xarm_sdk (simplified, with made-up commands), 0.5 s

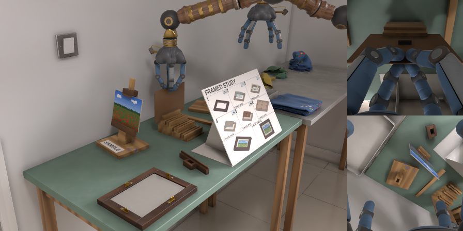R 717 -197 1131, 0 0 -100, 0 100 0, 195, tips 0 -110 179, 109 0 179, 0 109 179, -109 0 179. L 848 278 981, 0 0 -100, 77 -64 0, 11, tips 0 15 179, 15 0 179, 0 -15 179, -15 0 180. Base. Camera -210 1306 1433, 66 -65 -37, -70 -71 0
right.set_servo_cartesian([716.9, -196.8, 1130.6, 179.9, -0.1, 179.9])
right.set_gripper_position(850)
right.move_thumb(0.0, -109.6, 178.9)
right.move_index(109.4, 0.0, 179.0)
right.move_middle(0.0, 109.4, 179.0)
right.move_ring(-109.4, 0.0, 179.0)
left.set_servo_cartesian([848.0, 277.5, 981.0, 179.9, -0.2, 50.4])
left.set_gripper_position(46)
left.move_thumb(0.0, 15.0, 178.9)
left.move_index(15.3, 0.2, 179.4)
left.move_middle(-0.2, -15.3, 179.3)
left.move_ring(-14.5, -0.4, 179.6)
base.move(0.0, 0.0, 0.0)

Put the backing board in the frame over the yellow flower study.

right.set_servo_cartesian([716.8, -196.6, 1130.7, 180.0, -0.1, 180.0])
left.set_servo_cartesian([848.2, 277.5, 994.5, 179.9, -0.2, 50.4])
left.set_gripper_position(0)
left.move_thumb(0.0, -0.7, 169.9)
left.move_index(-7.4, 0.0, 165.7)
left.move_middle(0.3, 7.2, 165.6)
left.move_ring(9.4, 0.5, 164.9)
base.move(0.0, 0.1, 0.0)
